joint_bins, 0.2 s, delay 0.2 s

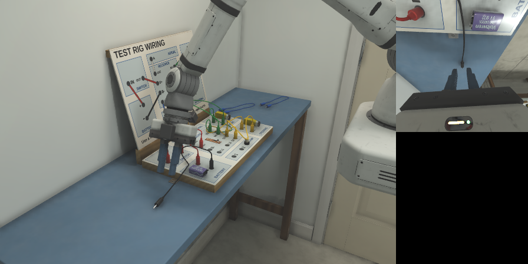R joints -25 51 100 53 32 60, 543 331 898, -6 44 -90, -99 -14 0, 22. Torso joints 613. Base. Camera 91 908 1346, 48 -77 -43, -85 -53 0

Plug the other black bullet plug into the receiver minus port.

130 134 129 160 134 99 51 128 128 128 128
